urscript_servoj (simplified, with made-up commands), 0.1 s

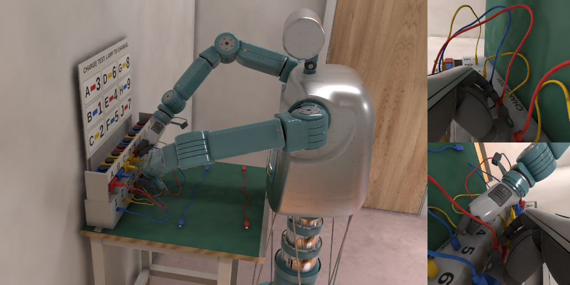R joints 115 6 -144 79 42 4 32, 607 -1 146, 57 1 -82, -4 100 -2, 3, tips 18 34 106, 18 59 107, 7 45 63. L joints 89 24 -120 77 59 -5 -25, 604 53 50, 66 -4 -75, 9 100 2, 3, tips 21 -34 106, 18 -59 108, 6 -45 62. Torso joints 318. Base. Camera 155 1277 847, 13 -89 -43, -98 -17 5
right: servoj([2.0090, 0.1056, -2.5086, 1.3833, 0.7270, 0.0771, 0.5607])
right: rq_move(246)
right: set_thumb([0.018, 0.034, 0.106])
right: set_index([0.018, 0.059, 0.107])
right: set_middle([0.007, 0.045, 0.063])
left: servoj([1.5483, 0.4135, -2.0917, 1.3515, 1.0383, -0.0804, -0.4405])
left: rq_move(248)
left: set_thumb([0.021, -0.034, 0.106])
left: set_index([0.018, -0.059, 0.108])
left: set_middle([0.006, -0.045, 0.062])
set_torso([0.318])
set_base([0.000, 0.000, 0.0000])

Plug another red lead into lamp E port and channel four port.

right: servoj([2.0111, 0.1073, -2.5072, 1.3868, 0.7274, 0.0734, 0.5608])
right: rq_move(247)
right: set_thumb([0.018, 0.033, 0.106])
right: set_index([0.018, 0.060, 0.107])
left: servoj([1.5414, 0.4163, -2.0803, 1.3496, 1.0319, -0.0884, -0.4428])
left: rq_move(255)
left: set_thumb([0.018, -0.032, 0.107])
left: set_index([0.018, -0.061, 0.107])
left: set_middle([0.006, -0.046, 0.070])
set_base([0.000, 0.000, 0.0001])
